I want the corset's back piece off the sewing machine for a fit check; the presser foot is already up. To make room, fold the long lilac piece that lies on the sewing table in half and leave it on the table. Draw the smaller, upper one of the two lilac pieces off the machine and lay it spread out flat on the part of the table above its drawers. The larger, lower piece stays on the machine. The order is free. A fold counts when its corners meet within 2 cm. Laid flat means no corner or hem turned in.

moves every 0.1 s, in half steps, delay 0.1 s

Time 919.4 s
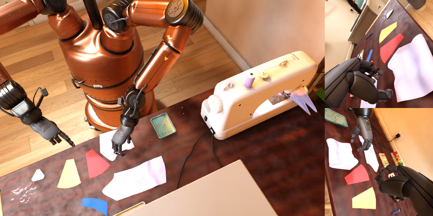C558 R404689339500600496580498440000t528565580i524592602m505533553r492532549e336630415 L453710343504599488563507577034t513484604i518438605m503439605r489438602e510622412

R565570503491500500500 L549500532496518505500
R561564503491500500500 L548498530496518505500
R555552502 L544500528496516505500
R545540499 L536498522496512503500
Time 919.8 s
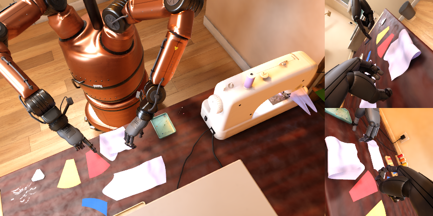C558 R418704340499600490580495440000t528565580i524592602m505533553r492532549e346634411 L463710350498599484573512567032t513483604i518438605m503439605r489438602e510614419

R537530498e532520489 L523500516499508502500
R535526497e531520491
R526518497e526514492
Re510504498
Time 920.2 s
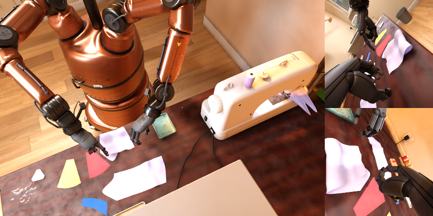C558 R426711339499600490580495440000t528565580i524592602m505533553r492532549e354638408 L467710352496598483576514564032t513483604i518438605m503439605r489438602e508610421

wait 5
L500500500
hold
hold
hold
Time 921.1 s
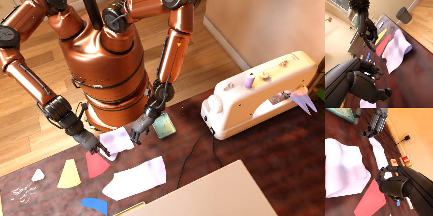C558 R426711339499599490580495440000t528565580i524592602m505533553r492532549e355638407 L467710352496598483576514564032t513483604i518438605m503439605r489438602e508610420

Lt505498501i500496501m500499500
Lt526485498i501481499m500490502r500494501
Lt541467487i502461492m500463500r499482502
Lt539452472i503453482m500447490r497458493
Lt515447462i503461478m500447479r496449480
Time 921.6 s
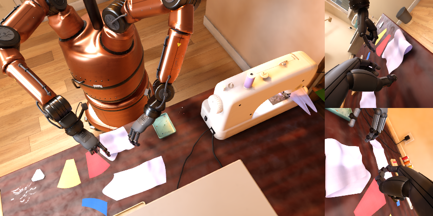C558 R426711339499600490580495440000t528565580i524592602m505533553r492532549e355638407 L467710352496598483576514564038t546464600i520410602m503415608r489426604e508610420

Lt493457467i502480484
Lt490476481i501496496m500491493r500489493
Lt494491493r500498499
Lt498503505i501508507m500522513r501510507
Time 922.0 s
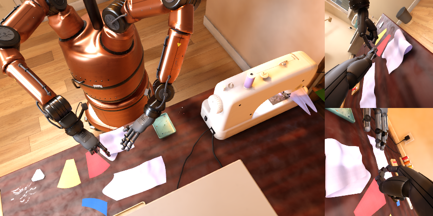C558 R426711339499600490580495440000t528565580i524592602m505533553r492532549e355638407 L467710352496598483576514564023t551415563i522383585m503376590r486384588e508610420

Lt493510512i502514511m501567510r503548513
Lt485515515i502518512m501586476r505580489
Lt480514511i502513508m501565454r505571457
Lt483509505r503537452
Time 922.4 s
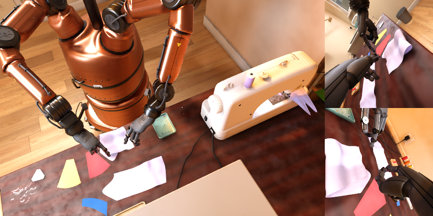C558 R426711339499600490580495440000t528565580i524592602m505533553r492532549e355638407 L467710352496598483576514564000t540426576i524399597m504456589r490450593e508610420

Lt491506502i500506503
Lt498502500i499505503m500500494
Lt500503500m500499495r500499495
R502510501 L499514502i500502501
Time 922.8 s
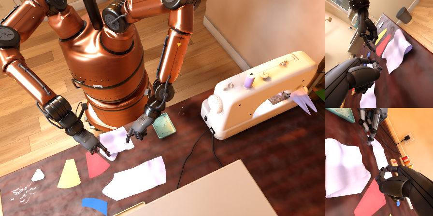C558 R426711339499600490580495440000t528565580i524592602m505533553r492532549e355638407 L467710352496598483576514564000t528432579i524406601m504467557r492469553e508610420

R503528504 L501534503t500502500
R503536504 L503542504
R501530503 L501538503
R501524503 L499528502
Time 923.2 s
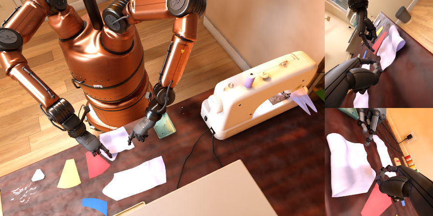C558 R427717339499600490580495440000t528565580i524592602m505533553r492532549e356641407 L467717353496598483576514564000t528434579i524408602m505466554r492468550e512616420

R500520500 L499522502
R500512500 L500514500
R500504500
L502504501
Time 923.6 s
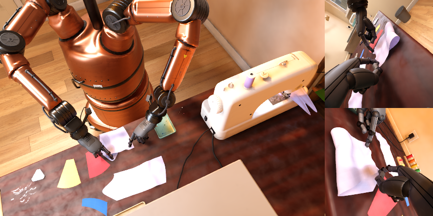C558 R427720340499599490580494440000t528565580i524592601m505533553r492532549e357643407 L467721353495598483576515564000t528434579i524406601m505466554r492468550e515622420

Li500502501
Ri500500501
Li500503501
R500502500 L500506500
L498506499i500504501
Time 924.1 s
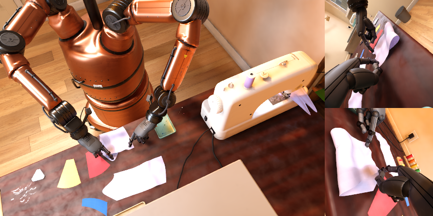C558 R427720340500599490580494440000t528565580i524593602m505533553r492532549e357643407 L467721353495598483576515564000t528434579i524406601m505466554r492468550e515623420

R502502501i500499500 L495506496
R504502502 L493506492
R504502502 L494506490
R504502502 L494506490i500503502
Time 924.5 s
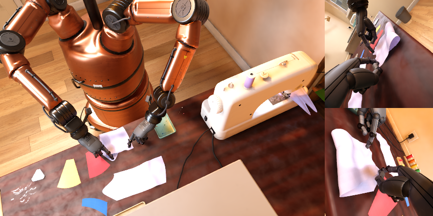C558 R427720340500599490580494440000t528565580i524593602m505533553r492532549e357643407 L466721352495598482576516563000t528434579i524407601m505466554r492468550e515624419

R505502503i500498500 L492504489
L492504489i500504502
R504500502 L491506491
Ri501499501 L494506495
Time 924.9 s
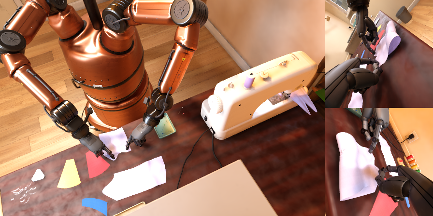C558 R428720340500599490580494440000t528565580i524592601m505533553r492532549e358642407 L464721350495598482576516564000t528434579i524407602m505466554r492468550e514624418

Ri501499501 L497506496
R501502498
hold
R500502500
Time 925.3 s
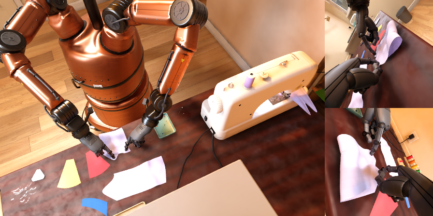C558 R429720340500599490580494440000t528565580i524592602m505533553r492532549e358642407 L463721349495598482576516564000t528434579i524408602m505466554r492468550e514624417

R500502500 L499506497
R502502501 L495506493i500504501
Re497504501 L491506491
R502502501 L491506491
R502502501 L495506493i500502501
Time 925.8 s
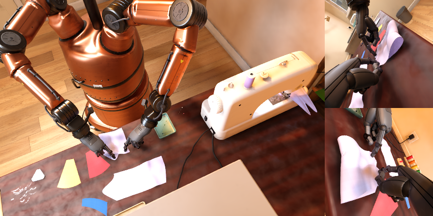C558 R429720340500599490580494440000t528565580i524592602m505533553r492532549e358643406 L462721348495598482576516563000t528434579i524409602m505466554r492468550e513625416

hold
hold
R502500501 Li500502501
R502496501 L500500500
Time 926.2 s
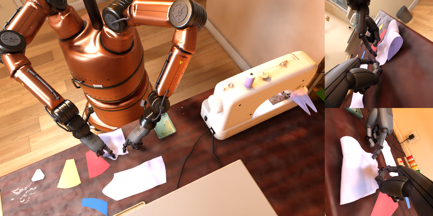C558 R429720341500599490580494440000t528565580i524592602m505533553r492532549e358643406 L462721347495598482576516563000t528434579i524408602m505466554r492468550e513625415

R503492499 L500496500
R501482498 L500486500
R500472496i500501500 L502476501
R499462493 L501462503i500499499
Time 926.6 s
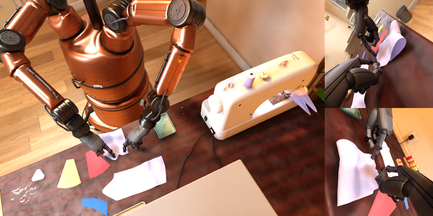C558 R429718340499599490580494440000t528565580i525591602m505533553r492532549e358642407 L462719347496598483576514564000t528434579i524410603m505466554r492468550e512622415

R498454490 L503452504i500498499
R493448488 L510448507e476444517
R486450487 L514450507e482452523
R491468491 L511468505i500499500e489470514
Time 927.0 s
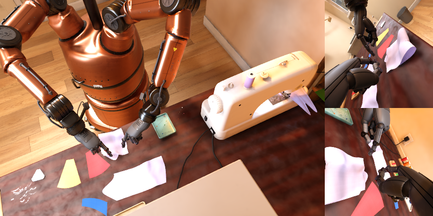C558 R428708338499599490580494440000t528565580i525593602m505533553r492532549e357638407 L464709348496598483576514564000t528434579i524408602m505466554r492468550e507611417

Le496488505
R500500500
hold
R497496501 L501496503
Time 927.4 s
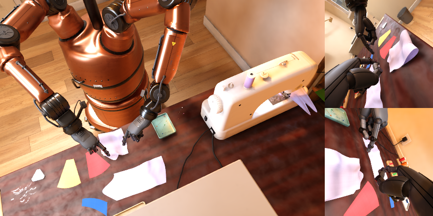C558 R428705337499600490580495440000t528565580i525593602m505533553r492532549e356637408 L464706348496598483576514564000t528434579i524407602m505466554r492468550e505608418

R486486502500502500500 L501484507
R471470504503506499500 L501470516503498499500
R452452508504508500500 L499452524504496500500e476452531
R438438510507510499500 L500436531504494500500e468442543
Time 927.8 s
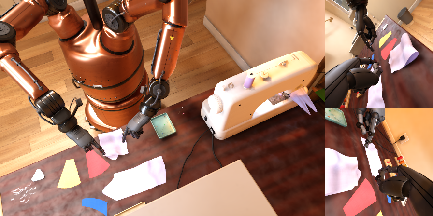C558 R423700338499600491578495438000t528565580i525593602m505533553r492532549e353634409 L465701350496599484575513565000t528434579i524407602m505466554r492468550e503604420

R430430511507512499500 L501430536505494498500e457434548
R430428513507512499500 L501428536505494498500e450434549
R435432511507512499500 L500432533507494499500e447440546
R440440509507510499500 L501440529507496499500e443448539
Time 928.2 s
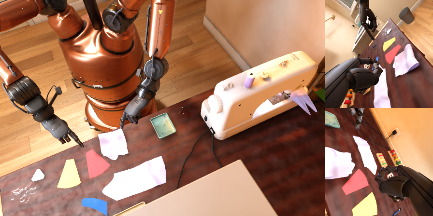C558 R408685340500600496572498431000t528565580i525593602m505533553r492532549e342625414 L465686358498599488572510569000t528434579i524407602m505466554r492468550e495590431

R454456507505508498500 L503456521504498500500e450464529
R471472504 L500470513502498501500e464476518
R488486501502502501500 L501486507e482488509
L501496503e496496503
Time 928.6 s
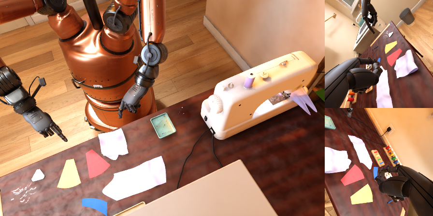C558 R400677341500600499569499427000t528565580i525593602m505533553r492532549e336619419 L465677362499600491570508571000t528434579i524407602m505466554r492468550e484581437

R502500501
hold
hold
Lt499505507i499501500m500501503
Lt497523520i497502501m500501518r500503512
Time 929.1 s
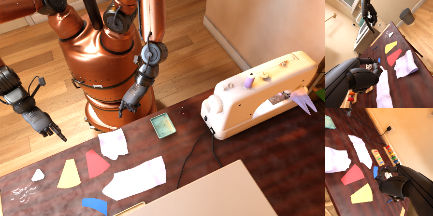C558 R400677341500600500569500427000t528565580i525593602m505533553r492532549e336619419 L465677362498600491570508571000t528435579i524408602m505466554r492468550e483581438

Lt492554527i495502502m499478545r499492538
Lt489564519i495502502m499450547r498461551
Lt488553505r498445540
Lt491532497m500467509r499449516
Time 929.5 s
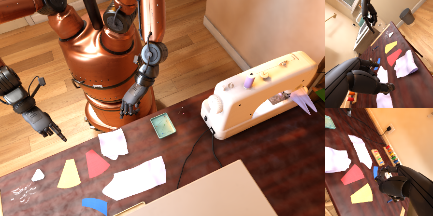C558 R400677341500600500569500427000t528565580i525593602m505533553r492532549e336619419 L465677362498600491570508571053t519488607i519409604m504437603r491451597e483581438

Lm500482500
Lr500488498
Lm500494499
hold
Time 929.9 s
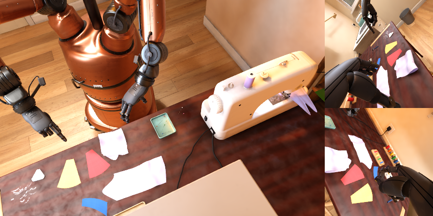C558 R400677341500600500569500427000t528565580i525593602m505533553r492532549e336619419 L465677362498600491570508571081t513510603i518410604m504411606r490411603e483581438

Rt499495506i499499500m500499504
Rt497477519i497498501m500500520r500497512
Rt492448526i495498501m499522544r499508538
Rt489438519i494498502m499550546r498539552
Rt488446506m499549530r498554540
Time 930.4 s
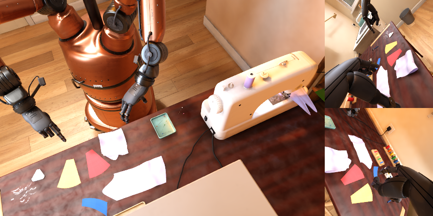C558 R400677341500600500569500427005t525545598i522591603m504533575r492528564e336619419 L465677362498600491570508571081t513510603i518410604m504410605r490410602e483581438

Rt491467497m500534509r499551515
Rm500518500
Rr500512498
hold
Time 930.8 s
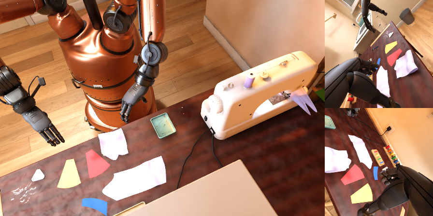C558 R400677341500600500569500427081t513492604i518590604m504584606r490585603e336619419 L465677362498600491570508571081t513510603i518410604m504410605r490410602e483581438

hold
Rr500501500
hold
hold
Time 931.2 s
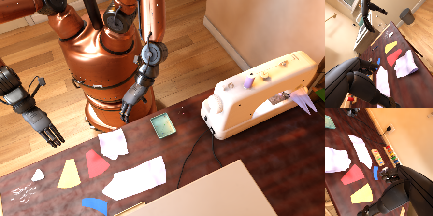C558 R400677341500600500569500427081t513490603i517590604m504589605r490590602e336619419 L465677362498600491570508571081t513510603i518410604m504410605r490410602e483581438

hold
hold
hold
hold
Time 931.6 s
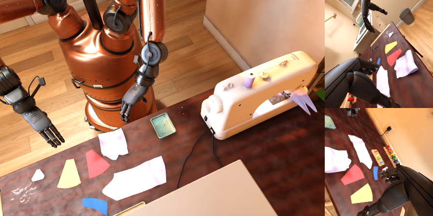C558 R400677341500600500569500427081t512490603i517590604m504589605r490590602e336619419 L465677362498600491570508571081t513510603i518410604m504410605r490410602e483581438

hold
hold
hold
hold
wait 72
done
